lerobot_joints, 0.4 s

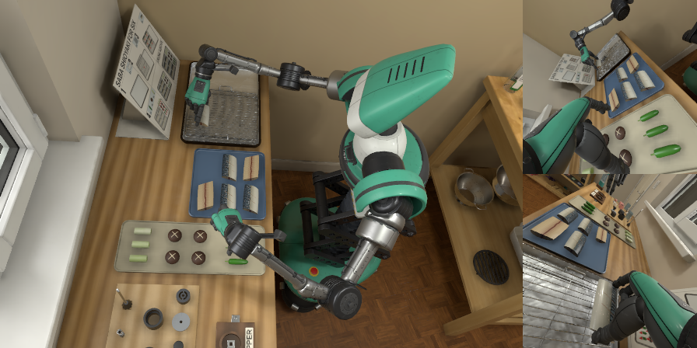R joints 69 34 -28 68 79 -94 -57, 619 -243 76, 1 0 -100, 28 96 0, 59, tips 16 -3 125, 15 97 126, 6 45 63, -10 42 56, -22 42 51. L joints 56 53 -16 100 93 -94 -51, 519 264 151, 17 -1 -99, -18 98 -4, 96, tips 15 12 123, 24 -104 125, 6 -106 125, -10 -40 66, -21 -39 59. Torso joints 183. Base. Camera 559 724 1191, -12 -53 -84, -99 3 12
{"right_j1.pos": 69.0, "right_j2.pos": 34.2, "right_j3.pos": -27.7, "right_j4.pos": 67.7, "right_j5.pos": 78.7, "right_j6.pos": -93.9, "right_j7.pos": -57.4, "right_grip.pos": 61, "right_thumb_x.pos": 15.5, "right_thumb_y.pos": -2.7, "right_thumb_z.pos": 125.0, "right_index_x.pos": 15.3, "right_index_y.pos": 96.6, "right_index_z.pos": 126.2, "right_middle_x.pos": 6.0, "right_middle_y.pos": 45.1, "right_middle_z.pos": 62.9, "right_ring_x.pos": -9.9, "right_ring_y.pos": 42.3, "right_ring_z.pos": 56.1, "right_little_x.pos": -21.5, "right_little_y.pos": 41.5, "right_little_z.pos": 51.1, "left_j1.pos": 55.8, "left_j2.pos": 52.6, "left_j3.pos": -16.2, "left_j4.pos": 99.7, "left_j5.pos": 93.2, "left_j6.pos": -94.3, "left_j7.pos": -51.3, "left_grip.pos": 100, "left_thumb_x.pos": 14.7, "left_thumb_y.pos": 11.7, "left_thumb_z.pos": 122.9, "left_index_x.pos": 23.9, "left_index_y.pos": -104.2, "left_index_z.pos": 124.8, "left_middle_x.pos": 6.5, "left_middle_y.pos": -106.0, "left_middle_z.pos": 125.0, "left_ring_x.pos": -9.8, "left_ring_y.pos": -39.9, "left_ring_z.pos": 66.0, "left_little_x.pos": -21.3, "left_little_y.pos": -39.1, "left_little_z.pos": 59.3, "t1.pos": 183.1, "forward.pos": 0.0, "left.pos": 0.0, "turn_left.pos": 0.0}

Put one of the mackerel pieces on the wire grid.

{"right_j1.pos": 66.6, "right_j2.pos": 33.8, "right_j3.pos": -28.0, "right_j4.pos": 66.5, "right_j5.pos": 78.3, "right_j6.pos": -91.9, "right_j7.pos": -59.3, "right_grip.pos": 45, "right_thumb_x.pos": 15.5, "right_thumb_y.pos": 16.3, "right_thumb_z.pos": 126.0, "right_index_x.pos": 15.9, "right_index_y.pos": 80.0, "right_index_z.pos": 128.7, "right_middle_x.pos": 6.0, "right_middle_y.pos": 45.1, "right_middle_z.pos": 62.8, "right_ring_x.pos": -9.9, "right_ring_y.pos": 43.3, "right_ring_z.pos": 56.0, "right_little_x.pos": -20.7, "right_little_y.pos": 40.7, "right_little_z.pos": 51.9, "left_j1.pos": 55.8, "left_j2.pos": 52.7, "left_j3.pos": -16.2, "left_j4.pos": 99.7, "left_j5.pos": 93.2, "left_j6.pos": -94.3, "left_j7.pos": -51.3, "left_grip.pos": 100, "left_thumb_x.pos": 14.7, "left_thumb_y.pos": 11.8, "left_thumb_z.pos": 122.8, "left_index_x.pos": 24.0, "left_index_y.pos": -105.9, "left_index_z.pos": 124.0, "left_middle_x.pos": 6.5, "left_middle_y.pos": -106.3, "left_middle_z.pos": 124.7, "left_ring_x.pos": -9.8, "left_ring_y.pos": -39.9, "left_ring_z.pos": 65.8, "left_little_x.pos": -20.9, "left_little_y.pos": -39.1, "left_little_z.pos": 58.9, "t1.pos": 183.1, "forward.pos": 0.0, "left.pos": 0.0, "turn_left.pos": 0.0}
